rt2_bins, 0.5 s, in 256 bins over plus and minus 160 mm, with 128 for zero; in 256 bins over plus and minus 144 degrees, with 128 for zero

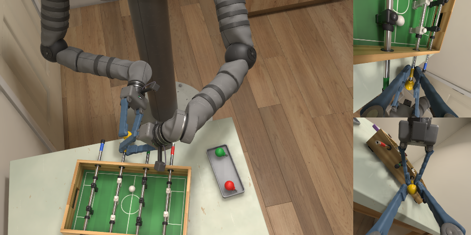R 546 -33 62, 100 -6 0, -3 -44 90, 26. L 595 -32 65, -5 -74 -67, -4 -67 74, 9. Camera 1111 200 1143, -50 -6 -86, -3 100 -5

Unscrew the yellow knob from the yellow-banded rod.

0 128 128 128 167 125 127 170 128 128 128 128 128 128 255
